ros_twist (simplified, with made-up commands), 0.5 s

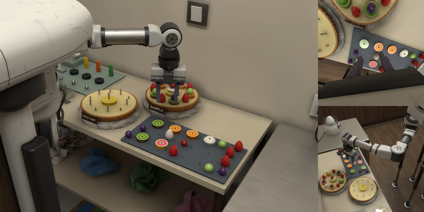R 765 -18 130, -1 0 -100, 52 -85 -1, 47. Base. Camera -147 -550 729, 73 45 -51, 54 -84 3

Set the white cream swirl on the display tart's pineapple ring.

twist: {linear: {x: 0.019, y: -0.228, z: -0.040}, angular: {x: 0.00, y: -0.01, z: 0.29}}
gripper: {position: 0.047}
cmd_vel: {linear: {x: 0.000, y: 0.000}, angular: {z: 0.000}}
